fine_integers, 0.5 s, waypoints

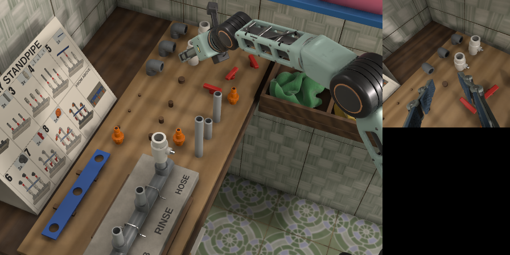R 770 -152 161, 61 -22 -76, -34 -94 0, 56. Base. Camera 95 672 1156, 40 -48 -78, -77 -64 0
77023,-15206,16069,27956,-4870,10363,5574,0,0,0

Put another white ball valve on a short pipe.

82037,-22596,11039,27435,-4813,11463,5575,32,-19,0
